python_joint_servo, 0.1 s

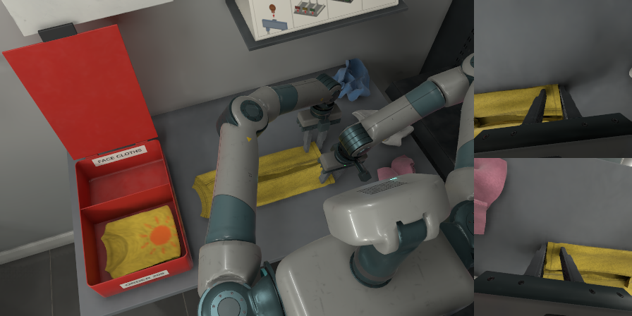R joints 96 43 -121 135 -118 65 -81, 459 -182 16, 17 7 -98, -1 100 7, 36. L joints 93 -17 -118 59 -69 72 71, 588 -181 15, -7 7 -100, 0 -100 -7, 36. Torso joints 633. Base. Camera -87 232 1126, 54 -12 -83, -30 -95 -6
right.servo_j([1.671, 0.747, -2.109, 2.356, -2.064, 1.138, -1.418])
right.gripper.move(0.036)
left.servo_j([1.627, -0.289, -2.061, 1.037, -1.206, 1.258, 1.233])
left.gripper.move(0.036)
torso.move(0.633)
base.move(0.000, 0.000, 0.000)

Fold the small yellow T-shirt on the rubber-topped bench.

right.servo_j([1.663, 0.736, -2.106, 2.351, -2.068, 1.136, -1.410])
right.gripper.move(0.032)
left.servo_j([1.626, -0.284, -2.065, 1.043, -1.207, 1.259, 1.233])
left.gripper.move(0.031)
